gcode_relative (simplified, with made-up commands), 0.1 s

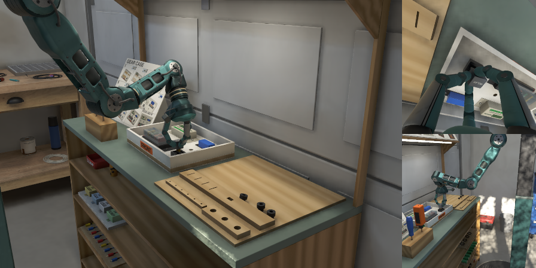R 508 54 917, 1 8 -100, 2 100 8, 14, tips 0 -4 150, 18 10 151, -18 11 151. Base. Camera -148 -1057 1389, 52 79 -32, 83 -56 -1

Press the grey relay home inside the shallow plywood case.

G91 G1 X-0.2 Y-0.3 Z-1.9 A0.2 B-0.1 C0.0 S0.0
